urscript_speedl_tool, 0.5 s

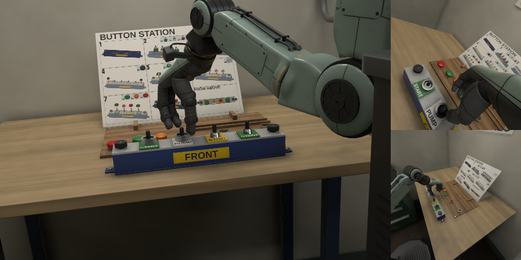R -53 259 909, 0 100 1, -56 -1 83, 48, tips 17 18 149, 31 85 150, 8 86 150, -13 49 80. Base. Camera 331, -2 29 96, 100 7 0

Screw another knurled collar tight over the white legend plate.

speedl(in_tool([-0.013, -0.013, 0.000, 0.00, 0.00, 0.00]), a=5)
rq_move(156)
set_thumb([0.006, 0.021, 0.000])
set_index([0.000, 0.000, 0.000])
set_middle([0.000, 0.000, 0.000])
set_ring([0.000, 0.000, 0.000])
set_base([0.000, 0.000, 0.000])
